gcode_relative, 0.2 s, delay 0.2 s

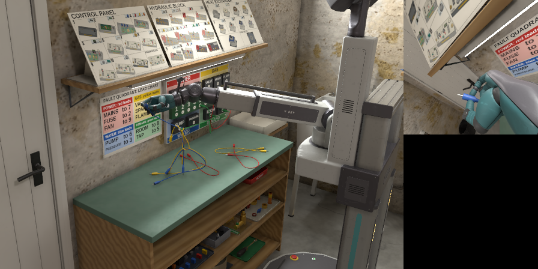R 662 545 449, -4 98 -18, 99 2 -16, 0, tips 17 36 104, 20 58 105, 7 33 70, -8 29 64, -17 31 57. Base. Camera -435 1900 1027, 48 -79 -37, -85 -53 2

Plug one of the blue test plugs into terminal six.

G4 P0
